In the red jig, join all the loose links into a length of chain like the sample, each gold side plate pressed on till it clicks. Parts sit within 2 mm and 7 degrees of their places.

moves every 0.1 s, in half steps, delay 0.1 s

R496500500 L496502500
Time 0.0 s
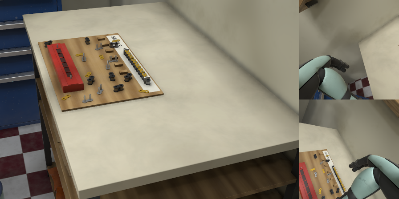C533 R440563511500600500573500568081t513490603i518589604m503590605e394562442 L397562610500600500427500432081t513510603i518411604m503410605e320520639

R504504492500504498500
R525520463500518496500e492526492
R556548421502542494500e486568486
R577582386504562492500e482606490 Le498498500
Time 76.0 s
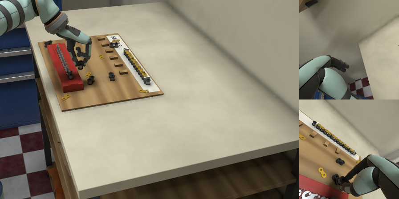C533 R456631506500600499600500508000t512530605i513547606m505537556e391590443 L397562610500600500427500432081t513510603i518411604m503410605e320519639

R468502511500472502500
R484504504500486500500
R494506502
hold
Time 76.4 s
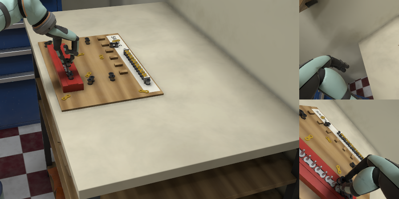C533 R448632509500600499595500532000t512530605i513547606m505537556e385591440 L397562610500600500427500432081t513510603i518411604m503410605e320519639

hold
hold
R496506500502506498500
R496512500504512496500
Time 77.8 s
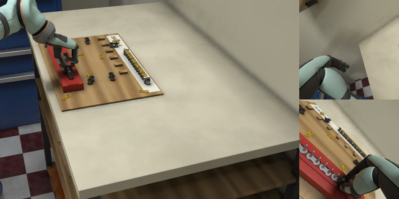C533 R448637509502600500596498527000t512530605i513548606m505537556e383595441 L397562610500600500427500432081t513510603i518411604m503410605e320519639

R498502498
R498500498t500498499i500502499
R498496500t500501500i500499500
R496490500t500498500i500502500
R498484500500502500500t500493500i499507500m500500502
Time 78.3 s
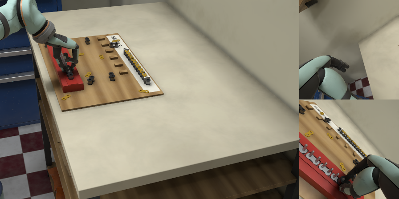C533 R448637509502600500596498527003t512528605i513549606m505537556e383595440 L397562610500600500427500432081t513510603i518411604m503410605e320519639

R504476500500508500500m500501503
R512470498500518500500t500495499m500501503
R528478493500536500500m500501503
R542492489500552502500
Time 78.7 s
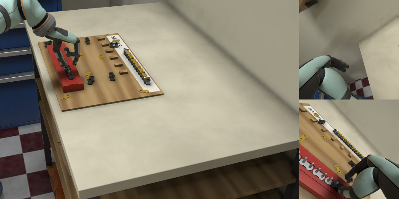C533 R450632509502600500598498521012t512522605i513555606m505537558e386592441 L397562610500600500427500432081t513510603i518411604m503410605e320519639

R550510489500562502500
R554524489500566500500m500500501e559500543
R544532489500554500500
R528534493500536500500
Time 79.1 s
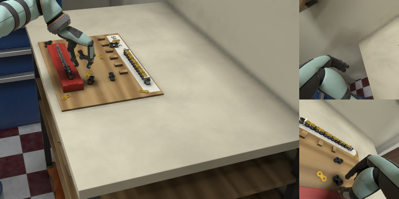C533 R461634506500600500597500476013t512522604i512556606m506538560e398590448 L397562610500600500427500432081t513510603i518411604m503410605e320519639

R512528496500520500500m500499501
R502516498
R498508500
Rm500500501
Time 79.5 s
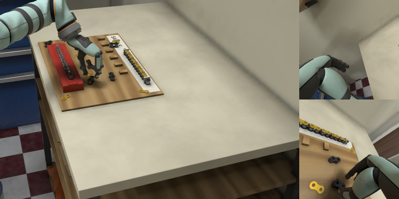C533 R465639505500600500591500459012t512522604i512556606m506537561e402593452 L397562610500600500427500432081t513510603i518411604m503410605e320519639

hold
hold
R496508500500502500500
R496516500t500502501i500495500
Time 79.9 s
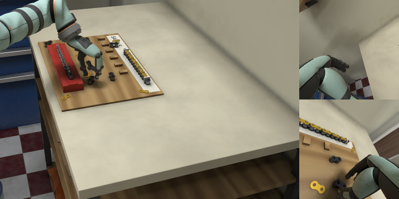C533 R465640505500600500591500459012t512522604i512556606m506537562e402593452 L397562610500600500427500432081t513510603i518411604m503410605e320519639

R496516500500502498500t501504501i501493500
R496514500i501493499
Rt500506500i501492500
R498502500t500506500i501494500
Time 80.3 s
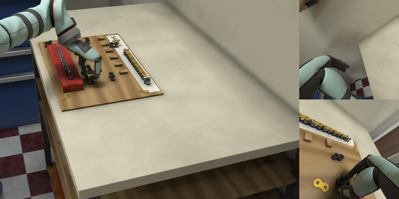C533 R465643505500600500591500458006t513525605i513550606m506537562e401595453 L397562610500600500427500432081t513510603i518411604m503410605e320519639

Rt500506500i501494500
Rt500503499i500496499
Rt501505498i501493498m500500499
Rt501506498i501491497m500500497
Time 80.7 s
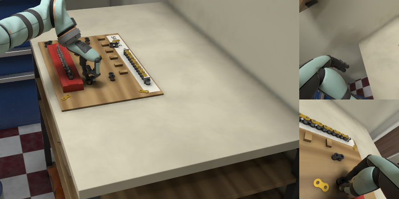C533 R465643505500600500591500458001t513528605i513546606m506537562e401595453 L397562610500600500427500432081t513510603i518411604m503410605e320519639

Rt501508498i501494498
R496494500500498500500t501508498m500500497
R492484504500492500500i501497499m500500497
R480468510500478500500
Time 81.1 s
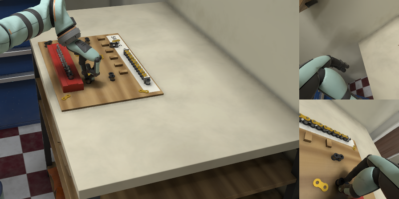C533 R464642505500600500591500459002t513526605i514543605m506537559e401595452 L397562610500600500427500432081t513510603i518411604m503410605e320519639

R466458519500462500500
R451458529500440500500
R441464535500424500500m500500498
R441476535500426500500
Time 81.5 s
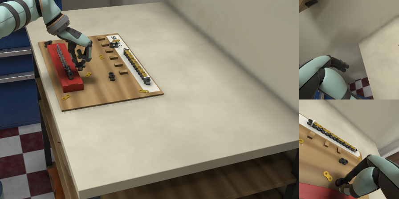C533 R456634511500600500600500494002t513526605i515543606m506537557e397589447 L397562610500600500427500432081t513510603i518411604m503410605e320519639

R447490531500434500500
R463498523502452500500
R476502513502470502500
R488504506
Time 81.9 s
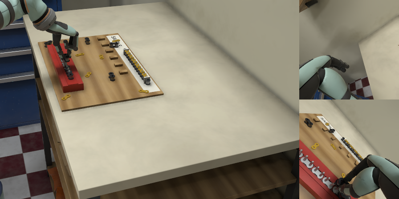C533 R447631516501600500593499536002t513526605i515543606m506537555e390589442 L397562610500600500427500432081t513510603i518411604m503410605e320519639

R494506502500496500500
hold
hold
hold
R500506500500502502500
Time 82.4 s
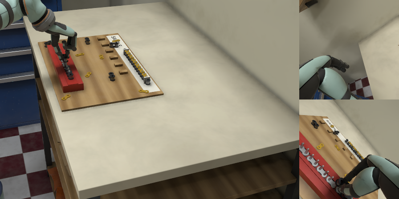C533 R446632517500600500592500540002t513526605i515543606m506537555e389589441 L397562610500600500427500432081t513510603i518411604m503410605e320519639

R502512502498504504500
R502516502498502504500t502509498i500497499
R500520500e500514504
R498518500
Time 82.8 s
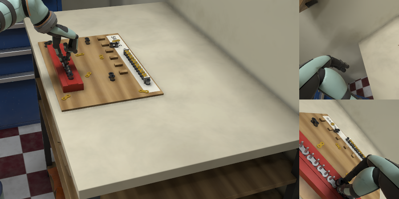C533 R446634517498600499592502539002t513526605i514543606m506537555e391589442 L397562610500600500427500432081t513510603i518411604m503410605e320519639

R496516500
hold
hold
hold
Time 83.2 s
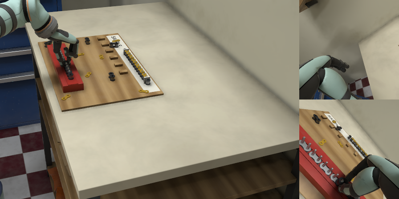C533 R446637517498600500592502539002t513526605i514544606m506537555e390592443 L397562610500600500427500432081t513510603i518411604m503410605e320519639

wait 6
R498502500t500505499i500498500
Rt500501500i500499500
Rt500499500i500501500
Rt500498500i500501500
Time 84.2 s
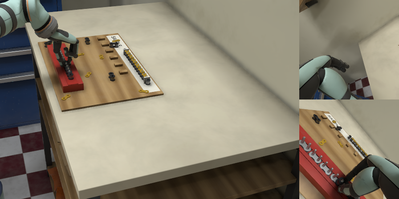C533 R446637517498600500592502539003t513526606i514545606m506537555e390592443 L397562610500600500427500432081t513510603i518411604m503410605e320519639

R498500500t500498499i500502500
R498496500t500501500i500501500
R498490500t500497500i499506501
R500484500t500493499i498515499m500500503
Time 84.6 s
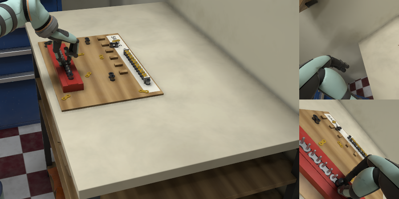C533 R447637517497600500592502539005t513523605i514543605m506537555e390591443 L397562610500600500427500432081t513510603i518411604m503410605e320519639

R516478498t500493498i498518498m500500505
R536478493500502500500t500497499i499513499
R564488489500504498500t500502500i500504500m500500504
R588500486500504496500t500505501
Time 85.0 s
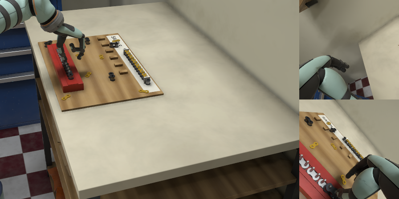C533 R453632516498600500593502538018t513518604i512559605m506537560e392588443 L397562610500600500427500432081t513510603i518411604m503410605e320519639

R600512484500504496500i500497500
R598522482502504496500t500503500
R578526486m499500501
R552528491500502496500
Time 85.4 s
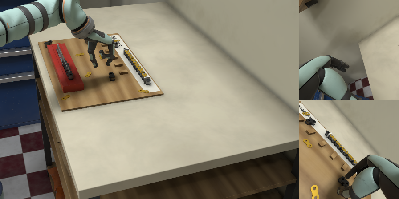C533 R474636512499600500594501535012t513522605i513557605m506537562e400589449 L397562610500600500427500432081t513510603i518411604m503410605e320519639

R524522495
R506514498
hold
hold
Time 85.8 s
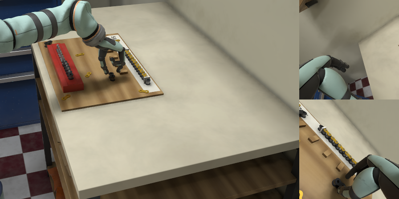C533 R479640511500600500594500535012t513523605i513557605m505537562e403592453 L397562610500600500427500432081t513510603i518411604m503410605e320519639

hold
R496510502500502500500
R496518502500504500500t499503500i500497500
R496518500t499505500i500495500
R496514500
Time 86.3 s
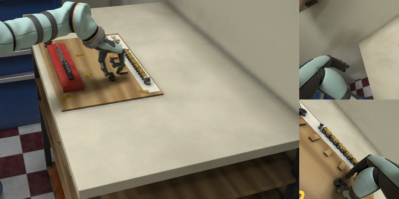C533 R479641512500600500594500533011t513523605i513556605m505537562e403594453 L397562610500600500427500432081t513510603i518411604m503410605e320519639

Rt500505500i500495500
R498502500t500505500i500495500
Rt500505500i500495500
Rt500505500i501495500
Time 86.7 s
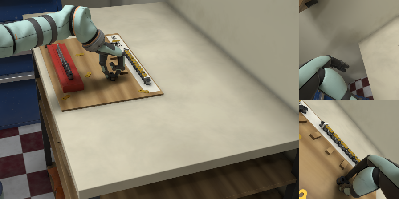C533 R479643512500600500594500533003t513529605i513551606m505537562e403595454 L397562610500600500427500432081t513510603i518411604m503410605e320519639

Rt500503499i500497499
Rt501506498i501494498m500500498
R498500500m501500497
R494492502t501508498i501493498
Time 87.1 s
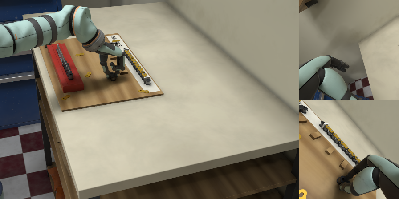C533 R479643512500600500594500533000t513530605i513549606m505537562e403595454 L397562610500600500427500432081t513510603i518411604m503410605e320519639

R486482504m500500497e498494496
R464466511m500500497e492484486
R438456519e485472476
R407458530e479472472
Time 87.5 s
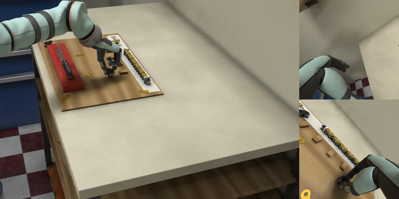C533 R476639513500600500594500533000t513531605i513549606m505537558e401593452 L397562610500600500427500432081t513510603i518411604m503410605e320519639

R387466539
R385480539500500502500
R399492534
R425500526
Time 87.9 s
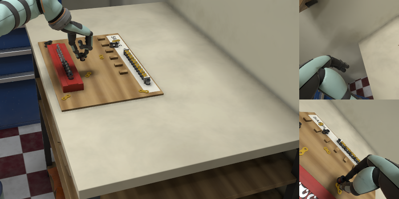C533 R454632520501600500594499533000t513531605i513549606m505537557e396589446 L397562610500600500427500432081t513510603i518411604m503410605e320519639

R452502515m500500499
R476504507
R492506502
R496504502500500502500
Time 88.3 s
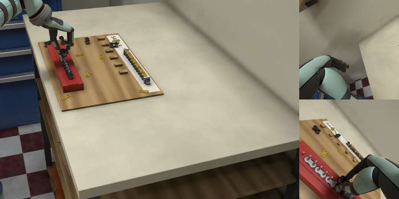C533 R443632524500600500594500533000t513531605i513549606m505537557e396588445 L397562610500600500427500432081t513510603i518411604m503410605e320519639

hold
hold
hold
R498506498500498496500
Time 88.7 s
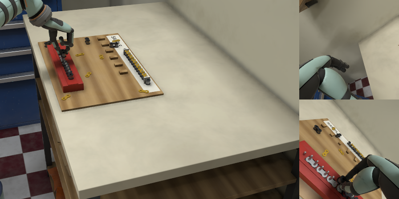C533 R442632524499600500594501533000t513531605i513549606m505537556e396588446 L397562610500600500427500432081t513510603i518411604m503410605e320519639

R498512498500496494500
R496518498
R498520500
R498520500
